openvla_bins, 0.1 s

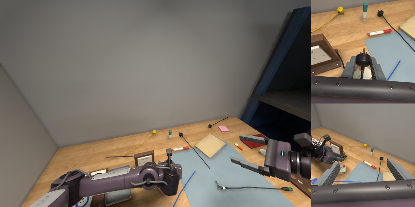R 324 173 401, -60 2 80, 69 -50 53, 110. L 76 336 580, 12 25 96, 99 8 -15, 33. Base. Camera 1526, 0 -87 -49

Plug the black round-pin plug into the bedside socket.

128 128 128 128 128 128 255 113 136 126 128 116 122 0 128 128 128
